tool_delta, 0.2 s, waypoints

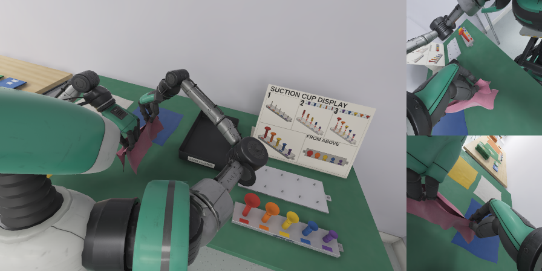R -152 486 608, 1 100 0, -95 1 30, 0, tips 17 44 122, 22 56 127, 5 52 124, -13 47 122, -27 49 109. L -198 481 455, 0 100 0, -95 0 31, 0, tips 18 -47 123, 20 -61 125, 3 -44 124, -13 -47 122, -27 -50 110. Base. Camera 619, 8 67 74, 99 -11 0

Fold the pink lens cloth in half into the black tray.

R500500500t503532481i496469485m500492496r500500500l500500500 L500500500t503466478i499522491m503508495r500500500l500500500 B526468500
